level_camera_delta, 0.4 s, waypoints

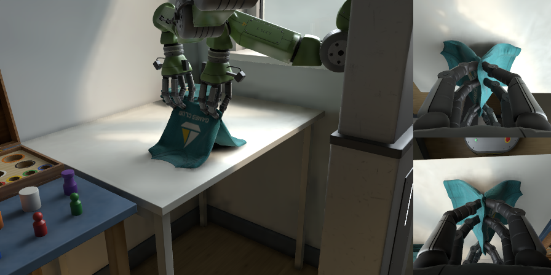R 14 321 1046, -9 99 8, -64 0 -77, 2, tips 18 -5 146, 18 12 147, -18 8 148, -18 -9 148. L -87 320 1131, 9 99 -7, 64 -1 77, 2, tips 18 5 146, 18 -13 146, -18 -9 147, -18 9 148. Base. Camera 455, -1 36 93, 100 3 0

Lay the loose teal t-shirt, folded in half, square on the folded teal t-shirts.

R499421500500500500498t500533476i500453464m500451459r500550458 L500420500500500500498t500467477i500546466m500548461r500452459 B500500500
